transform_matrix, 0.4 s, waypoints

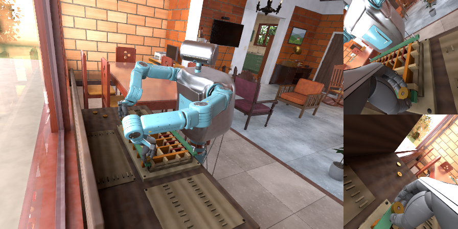R 546 -73 69, 0 0 -100, 16 -99 0, 23, tips 15 28 124, 24 65 125, 6 66 125. L 545 340 70, 1 -1 -100, 77 64 0, 23, tips 15 -28 124, 25 -66 126, 7 -66 125. Base. Camera 815 962 586, -46 -79 -40, -88 45 13
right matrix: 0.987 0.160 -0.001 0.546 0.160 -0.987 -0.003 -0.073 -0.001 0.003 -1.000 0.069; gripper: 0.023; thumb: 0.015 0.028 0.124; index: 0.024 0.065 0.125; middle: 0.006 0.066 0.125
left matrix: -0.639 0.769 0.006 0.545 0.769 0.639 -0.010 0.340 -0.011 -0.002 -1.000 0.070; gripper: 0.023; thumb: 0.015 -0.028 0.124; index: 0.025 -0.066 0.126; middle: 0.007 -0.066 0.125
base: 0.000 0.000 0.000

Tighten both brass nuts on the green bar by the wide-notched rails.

right matrix: 0.973 0.233 -0.001 0.546 0.233 -0.973 -0.003 -0.073 -0.002 0.003 -1.000 0.069; gripper: 0.024; thumb: 0.015 0.027 0.124; index: 0.024 0.066 0.125; middle: 0.006 0.067 0.125
left matrix: -0.687 0.727 0.001 0.545 0.727 0.687 0.000 0.339 -0.001 0.001 -1.000 0.071; gripper: 0.024; thumb: 0.015 -0.027 0.124; index: 0.024 -0.067 0.126; middle: 0.007 -0.067 0.125
